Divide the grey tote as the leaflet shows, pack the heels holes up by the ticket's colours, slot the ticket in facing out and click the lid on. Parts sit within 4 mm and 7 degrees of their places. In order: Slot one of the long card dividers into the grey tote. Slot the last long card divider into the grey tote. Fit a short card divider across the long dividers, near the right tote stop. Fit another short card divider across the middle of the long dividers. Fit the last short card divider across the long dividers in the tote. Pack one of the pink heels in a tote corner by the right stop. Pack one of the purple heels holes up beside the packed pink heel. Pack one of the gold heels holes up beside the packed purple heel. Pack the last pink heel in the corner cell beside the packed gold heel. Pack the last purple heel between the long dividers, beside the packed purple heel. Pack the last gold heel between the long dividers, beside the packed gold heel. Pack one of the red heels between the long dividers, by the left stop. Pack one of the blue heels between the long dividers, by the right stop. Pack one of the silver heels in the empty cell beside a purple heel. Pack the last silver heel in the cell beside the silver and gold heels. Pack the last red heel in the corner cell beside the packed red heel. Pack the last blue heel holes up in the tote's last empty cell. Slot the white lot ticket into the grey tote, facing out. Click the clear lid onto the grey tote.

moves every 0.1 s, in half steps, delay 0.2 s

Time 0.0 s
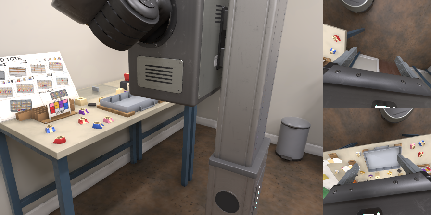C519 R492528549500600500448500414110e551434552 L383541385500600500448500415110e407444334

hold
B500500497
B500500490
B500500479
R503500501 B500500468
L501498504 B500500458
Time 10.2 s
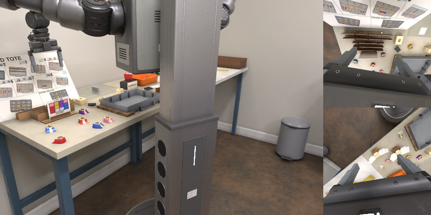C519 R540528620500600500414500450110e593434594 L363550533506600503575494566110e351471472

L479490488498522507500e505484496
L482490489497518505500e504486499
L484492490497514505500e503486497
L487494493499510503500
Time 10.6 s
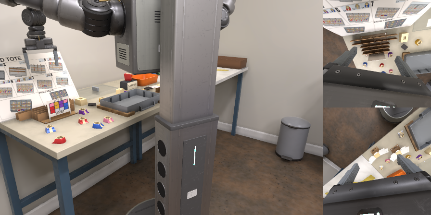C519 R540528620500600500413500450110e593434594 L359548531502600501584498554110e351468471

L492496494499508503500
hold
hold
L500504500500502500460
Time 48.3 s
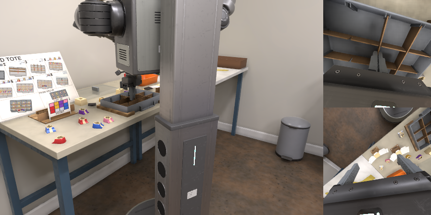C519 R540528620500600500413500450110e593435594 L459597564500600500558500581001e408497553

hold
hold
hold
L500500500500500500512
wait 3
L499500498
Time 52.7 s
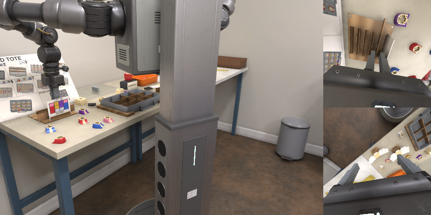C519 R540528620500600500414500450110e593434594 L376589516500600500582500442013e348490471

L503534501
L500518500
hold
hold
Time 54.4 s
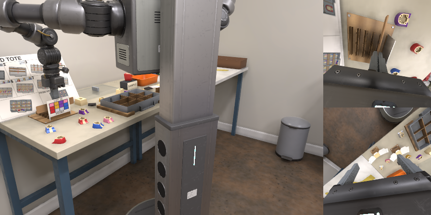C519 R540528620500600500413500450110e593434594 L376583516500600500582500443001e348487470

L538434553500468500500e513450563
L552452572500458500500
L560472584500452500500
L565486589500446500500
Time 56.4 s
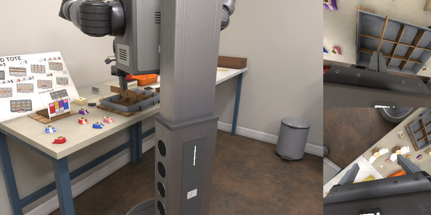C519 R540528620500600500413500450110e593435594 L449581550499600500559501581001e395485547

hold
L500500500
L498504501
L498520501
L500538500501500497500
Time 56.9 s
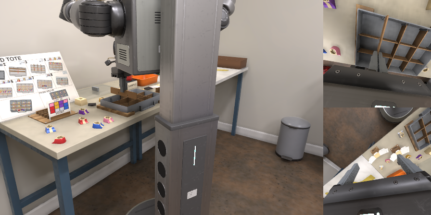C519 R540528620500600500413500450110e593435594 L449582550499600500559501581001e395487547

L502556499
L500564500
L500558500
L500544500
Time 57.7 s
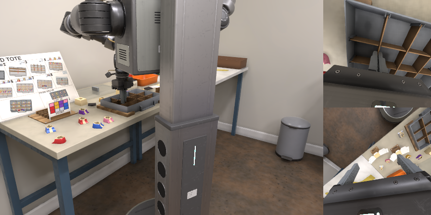C519 R540528620500600500413500450110e593435594 L449597550500600500558500581002e395501547

hold
L500500500
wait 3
L500500500500500500540
L500502500500500500540
L500502500500500500540
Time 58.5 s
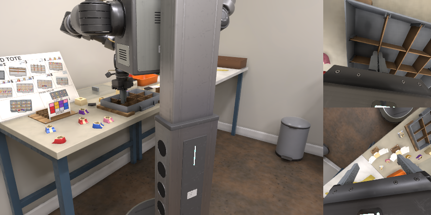C519 R540528620500600500413500450110e593435594 L449597550500600500558500581001e395501547

L499502498500500500535
hold
hold
L500500500
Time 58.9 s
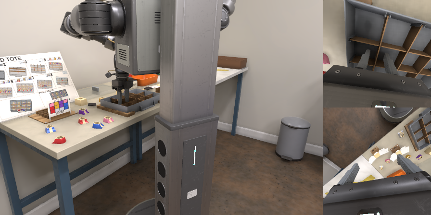C519 R540528620500600500413500450110e593435594 L449597550500600500558500581045e395501547

hold
L500498500
L500482500
L500462500
L492444496500498500500
L482432489500492500500
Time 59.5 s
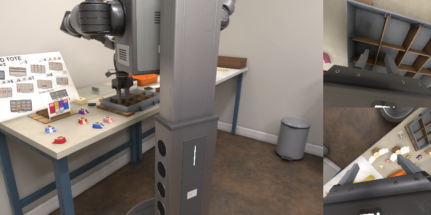C519 R540528620500600500413500450110e593435594 L449594550500600500558500581046e395498547

L461438475500484500500
L438450463500474500500
L420466452500468500500
L413474448500464500500e416466426
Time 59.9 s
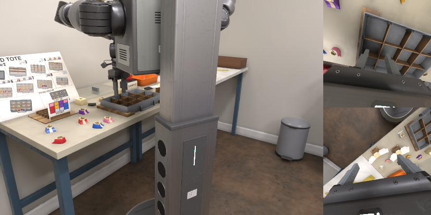C519 R540528620500600500413500450110e593435594 L442582545500600501549499587046e387488542

L409480444498462501500
L407482445498462501500
L406484441498462501500
L404484442500462500500
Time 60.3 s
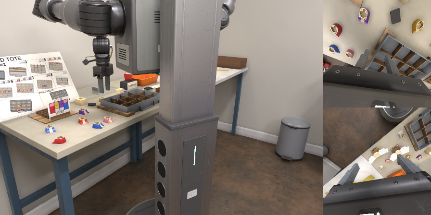C519 R540528620500600500414500450110e593434594 L426578536500600500529500596046e374483530

L402484442500460500500
L404484442500460500500
L406486441498460501500
L407484443498460501500e464492356
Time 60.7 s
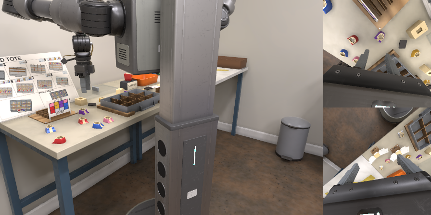C519 R540528620500600500414500450110e593434594 L404574524501600500498500600046e355481498

L405484444499460503500e474496357
L405484444501462502500e488502359
L410486446500464500500
L415488449500466500500
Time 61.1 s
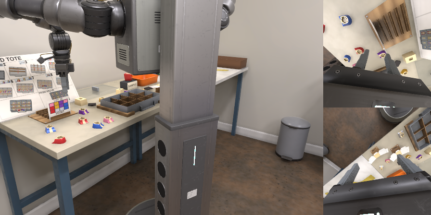C519 R540528620500600500413500450110e593435594 L385571513500600500471500596046e349481469

L436490461498472501500
L456492474499480503500
L476494489
L491498497
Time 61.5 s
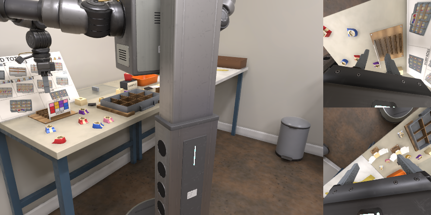C519 R540527619500600500413500450110e593435593 L371569504501600500452500588046e349484451

L497500499500500500500
hold
L500500500
hold
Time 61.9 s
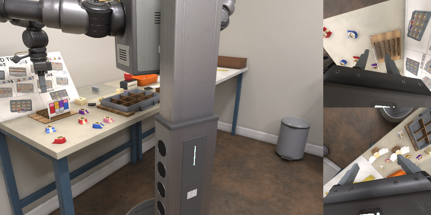C519 R540528620500600500413500450110e593435594 L370569504500600500451500587046e349484450

R503500501
R510498505501500502500
R518496509501498504500
R524494511501498504500
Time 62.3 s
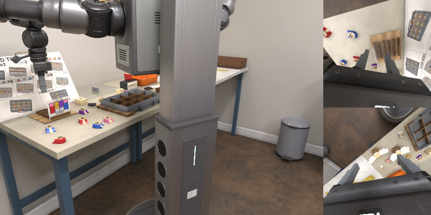C519 R541528620500600500413500450110e594435593 L370569504500600500451500587046e349484450

R534492515502498506500e535504483
R541492517502498508500e543506478
R546494519503496510500e551514476
R552498517503494510500e559524473
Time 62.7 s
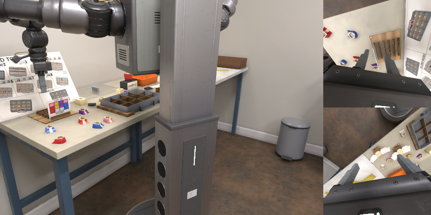C519 R546526622496600501414497449110e598436591 L370569504500600500451500587046e349484450

R555502516504492511500e562530470
R559506515504492513500e566536469
R559512513503490516500e568544470
R555520510503486516500e569554472
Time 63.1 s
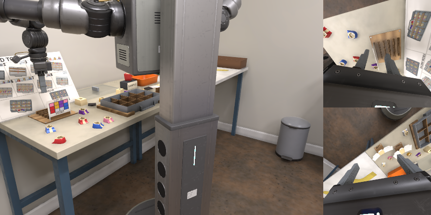C519 R558526626487599503418491444110e613442584 L370569504500600500451500587046e349484450

R550530507503482518500e566566475
R544538505504480520500e562574477
R534548502503476522500e557584482
R518556498503470522500e548592491
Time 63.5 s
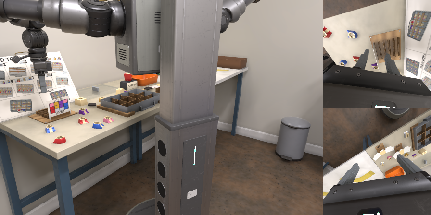C519 R568532628474596503427482435110e627455578 L370569504500600500451500587046e349484450

R503562497505466524500e535598499
R486568496506462525500e527604506
R469570495508456525500e512606519
R450570493510452526500e498604528
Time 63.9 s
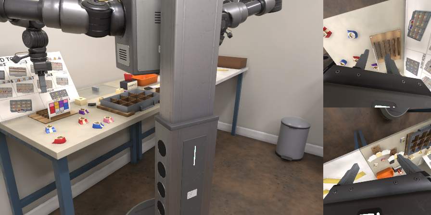C519 R570542627459591499444474421110e634470577 L370569504500600500451500587046e349484450

R431568492512446526500
R418560492517442526500e471596547 Le502502499
R405554492518438526500e456582554
R397544492522436524500e444566561
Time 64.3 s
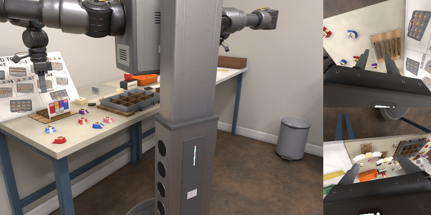C519 R560556626445583488480473406110e634491582 L370569504500600500451500587046e349484450

R392536490524434522500e431556568
R390528488527432519500e421546569
R392518490529432518500e413528571
R396514490530430516500e407506571
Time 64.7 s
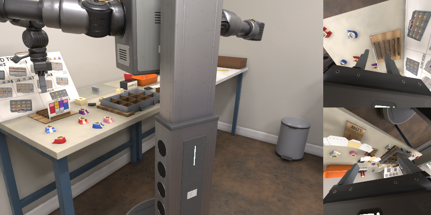C519 R536565624441576473532492406110e619508598 L370569504500600500451500587046e349484450

R408510495533432511500e406488567
R419508502533436506500e405478559
R430508509536438501500e403468553
R443506518537442497500e404460549
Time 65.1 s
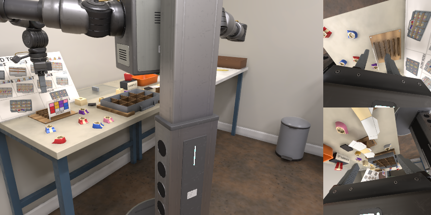C519 R519568624449578464568512428110e605508609 L370569504500600500451500587046e349484450

R456504526536444493500e406448542
R467500535535448491500e414438533
R476494543536452489500e422436524
R485486547534458487500e429436516
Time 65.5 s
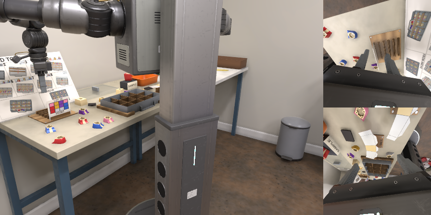C519 R508569628466588466591522466110e586501619 L370569504500600500451500587046e349484450

R492482549531460484500e432438511
R497476551531464484500e439438504
R501476550529468485500e448444500
R502470547525474486500e457446497
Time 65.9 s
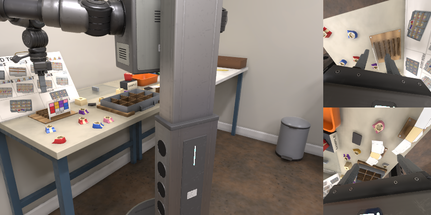C519 R505566639485597481599516503110e568485624 L370569504500600500451500587046e349484450

R507472542521478487500e463452495
R507472536517482488500e469462495
R505476530515486489500e477470494
R505482522510490493500e482476495
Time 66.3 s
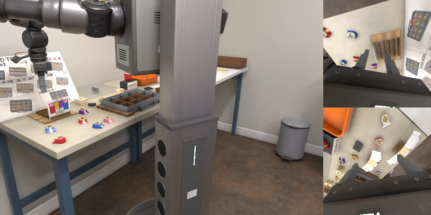C519 R506560647496600495598505521110e561475623 L370569504500600500451500587046e349484450

R502490514507492496500
R502494506
hold
hold
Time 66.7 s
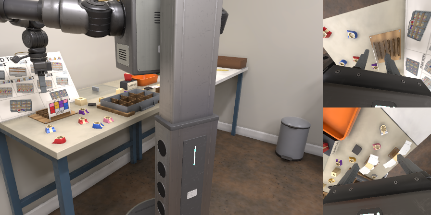C519 R507557651500600500596500527110e558472622 L370569504500600500451500587046e349484450

hold
R500522500500500500460e496506501
R500548500500500500460e493518504
R500582500500500500460
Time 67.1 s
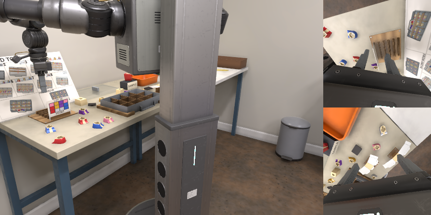C519 R507558651500600500596500526110e558472622 L370569504500600500451500587046e349484450

R500602500500500500460
R500610500500502500466
R500604500
R500578500
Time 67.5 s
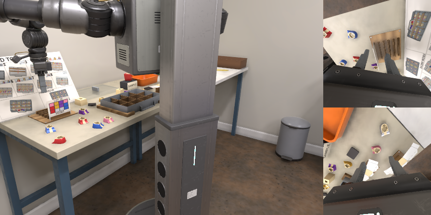C519 R507577651500600500597500526051e555483624 L370569504500600500451500587046e349484450

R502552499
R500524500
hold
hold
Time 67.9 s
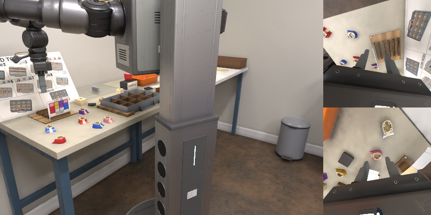C519 R507589651500600500597500526046e554491625 L370569504500600500451500587046e349484450

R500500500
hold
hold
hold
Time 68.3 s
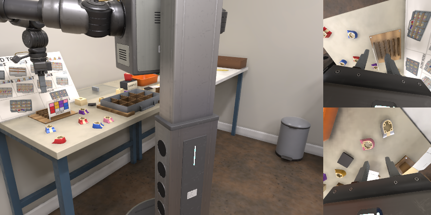C519 R507590651500600500597500526046e554491625 L370569504500600500451500587046e349484450

R497500503500514500500
R494500506500530500500
R489500512500552500500
R484500517500568500500
